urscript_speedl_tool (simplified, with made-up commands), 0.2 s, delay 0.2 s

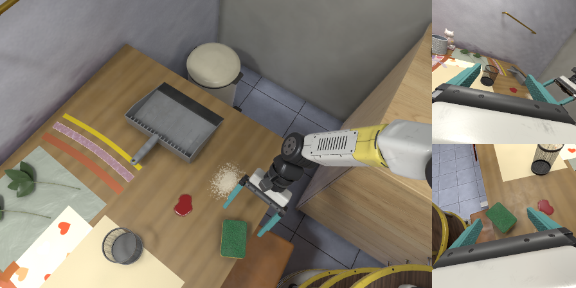R 119 881 158, -44 77 -47, -78 -7 62, 110. L -44 778 -158, -52 7 85, 83 -20 52, 110. Camera 1026, 4 92 40, 100 -4 0

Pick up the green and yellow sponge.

right: speedl(in_tool([-0.019, -0.012, 0.118, 0.27, -0.14, -0.15]), a=5)
right: rq_move(0)
left: speedl(in_tool([0.000, -0.002, 0.000, 0.00, 0.00, 0.00]), a=5)
left: rq_move(0)
